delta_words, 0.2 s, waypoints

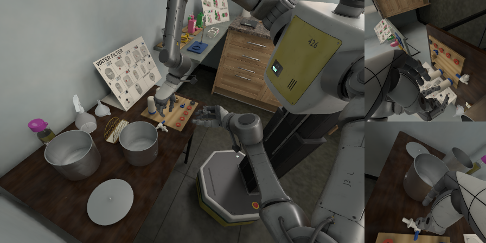R -24 557 569, 9 99 4, -70 9 -70, 16, tips 15 28 134, 17 74 136, 7 47 80, -11 43 71. L 106 498 481, -88 39 26, -36 -23 -90, 38, tips 14 -24 134, 26 -77 135, 7 -78 135, -11 -43 71. Base. Camera 710, 6 73 68, 100 -9 0

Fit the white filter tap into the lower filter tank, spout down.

R left 2 down 44 near 2 tipaway 8 ccw 5 tipleft 6 close 1t500501500i500499499m500500500r500500500 L right 0 tipaway 0 open 1t500500500i500500500m500500500r500500500
